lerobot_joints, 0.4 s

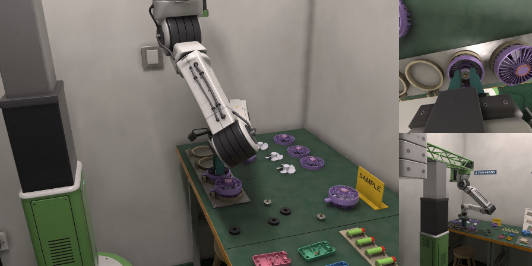R joints 80 54 -139 139 -148 92 -105, 452 54 45, 0 0 -100, -1 -100 0, 23. Torso joints 529. Base. Camera 128 -1095 672, 20 90 -38, 97 -24 -4
{"j1.pos": 80.1, "j2.pos": 54.2, "j3.pos": -138.8, "j4.pos": 138.6, "j5.pos": -147.9, "j6.pos": 92.1, "j7.pos": -105.4, "grip.pos": 24, "t1.pos": 528.8, "forward.pos": 0.0, "left.pos": 0.0, "turn_left.pos": 0.0}

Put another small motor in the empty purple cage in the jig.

{"j1.pos": 80.5, "j2.pos": 54.0, "j3.pos": -140.5, "j4.pos": 136.3, "j5.pos": -149.2, "j6.pos": 89.5, "j7.pos": -106.1, "grip.pos": 19, "t1.pos": 529.4, "forward.pos": 0.1, "left.pos": 0.0, "turn_left.pos": 0.0}
